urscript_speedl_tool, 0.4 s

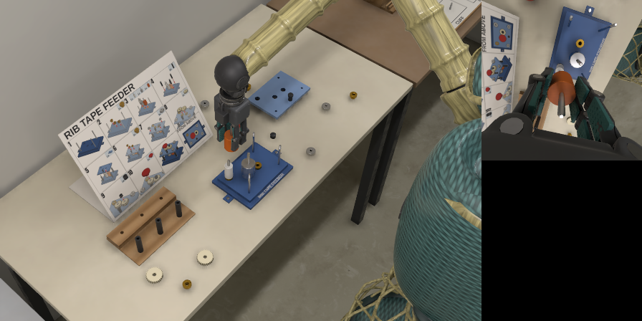R -20 1283 1111, -1 100 0, 75 1 -66, 38. Base. Camera 1486, 0 78 63, 100 0 0

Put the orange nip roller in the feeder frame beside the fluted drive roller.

speedl(in_tool([0.169, 0.065, 0.086, 0.00, 0.00, 0.00]), a=5)
rq_move(200)
set_base([0.000, 0.000, 0.000])
